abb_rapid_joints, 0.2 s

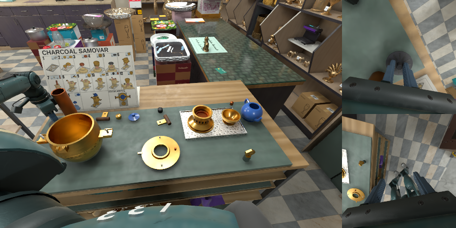R joints 134 70 -113 125 113 -98 88, 335 -288 311, -1 0 -100, -57 -82 0, 72. L joints 48 74 -64 41 94 -72 129, 349 710 32, -1 1 -100, 26 97 1, 21. Torso joints 486. Base. Head 23 44. Camera 105 32 548, 66 28 -70, 39 -92 0
T_ROB_R: MoveAbsJ [134.0,70.1,-112.6,124.5,112.9,-97.9,87.6], vmax, fine, tool0;
T_ROB_R: g_MoveTo 71.8;
T_ROB_L: MoveAbsJ [48.4,74.1,-64.5,41.0,93.5,-72.3,128.8], vmax, fine, tool0;
T_ROB_L: g_MoveTo 20.9;
Set_torso [486.2];
Set_base [0.0,0.0,0.0];
Set_head [23.2,44.0];

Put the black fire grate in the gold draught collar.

T_ROB_L: g_MoveTo 0.5;
